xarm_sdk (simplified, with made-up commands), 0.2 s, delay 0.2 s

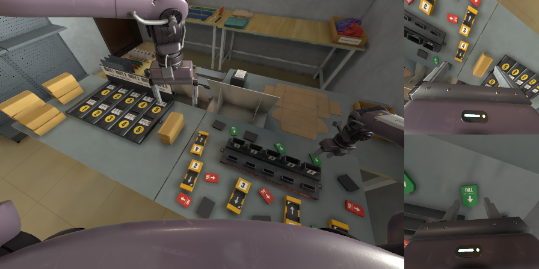R 467 -604 900, 0 -1 -100, -5 -100 1, 58. L 506 81 1229, 0 0 -100, 0 100 0, 110. Base. Head 0 54. Camera 129 -3 1551, 58 0 -81, 0 -100 0
right.set_servo_cartesian([467.4, -604.4, 900.2, 179.6, -0.2, -3.1])
right.set_gripper_position(448)
left.set_servo_cartesian([505.9, 80.6, 1228.5, 179.9, 0.0, 180.0])
left.set_gripper_position(850)
base.move(0.0, 0.0, 0.0)
head.move(0.0, 54.0)

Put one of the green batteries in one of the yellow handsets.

right.set_servo_cartesian([468.6, -601.0, 874.7, 180.2, -0.1, -2.6])
left.set_servo_cartesian([506.0, 80.7, 1228.3, 179.9, -0.1, 180.0])
base.move(0.1, 0.0, 0.0)
